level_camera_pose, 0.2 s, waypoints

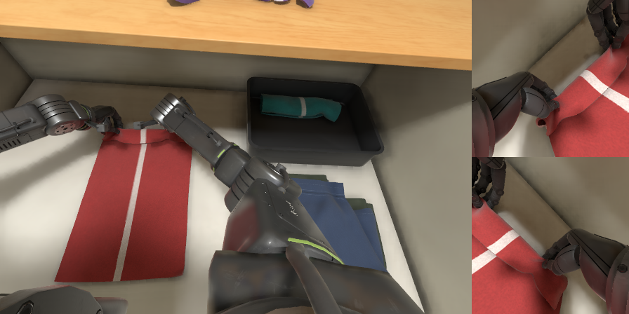R -170 563 442, -9 100 0, -21 -2 98, 0, tips 12 32 104, 18 44 106, 2 42 106, -11 39 102, -23 40 92. L -326 563 425, 9 100 1, -10 2 -100, 1, tips 17 -35 103, 19 -50 106, 5 -47 106, -10 -41 102, -23 -42 92. Base. Camera 590, 6 85 52, 100 -7 0
R458641360491600500479498598000t500500500i500500500m500500500r500500500l500500500 L419641356509600501490502400001t500500500i500500500m500500500r500500500l500500500 B500500500

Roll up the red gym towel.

R458638359486597519481478596000t507541473i497475487m502487492 L419638355511597521492522403000t502466477i497525487m498514493r500501500
